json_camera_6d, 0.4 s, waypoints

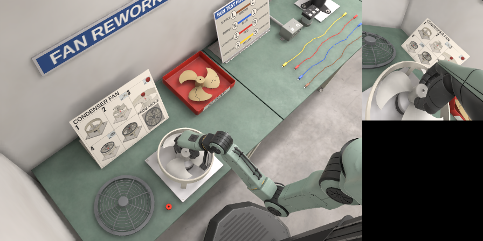R 22 141 1360, -5 46 89, -84 -50 21, 39, tips 20 27 148, 27 86 150, 5 85 150, -16 79 146. Base. Camera 1406, 5 -46 -89
{"arm": {"position": [0.022, 0.141, 1.360], "rotation": [-0.538, 0.735, -0.413, -0.841, -0.496, 0.214], "gripper": 0.039, "thumb": [0.020, 0.027, 0.148], "index": [0.027, 0.086, 0.150], "middle": [0.005, 0.085, 0.150], "ring": [-0.016, 0.079, 0.146]}, "base": [0.000, 0.000, 0.000]}

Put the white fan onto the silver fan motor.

{"arm": {"position": [0.021, 0.144, 1.365], "rotation": [-0.539, 0.735, -0.413, -0.841, -0.498, 0.213], "gripper": 0.024, "thumb": [0.022, 0.057, 0.140], "index": [0.026, 0.066, 0.145], "middle": [0.006, 0.075, 0.147], "ring": [-0.016, 0.079, 0.146]}, "base": [0.000, 0.000, 0.001]}
